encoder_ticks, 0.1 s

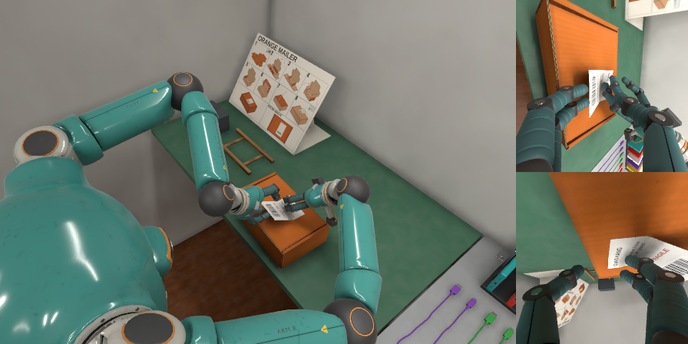R joints 83 41 -52 76 -79 64 46, 581 8 96, 2 68 -73, -100 6 3, 55, tips 0 -35 145, 12 41 147, -12 34 147. L joints 113 33 -89 122 50 -102 -67, 471 9 138, 72 13 -69, 70 -8 71, 35, tips 0 26 146, 12 -27 145, -12 -26 148. Torso joints 434. Base. Camera 84 -444 840, 43 57 -70, 81 -59 2
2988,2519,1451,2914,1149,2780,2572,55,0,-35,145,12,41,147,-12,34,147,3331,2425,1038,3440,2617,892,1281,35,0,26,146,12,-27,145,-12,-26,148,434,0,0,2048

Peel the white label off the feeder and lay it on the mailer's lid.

2979,2518,1442,2917,1126,2762,2565,39,0,-36,146,12,25,146,-12,34,147,3335,2426,1046,3443,2628,891,1278,34,0,25,146,12,-25,147,-12,-25,146,434,0,0,2048
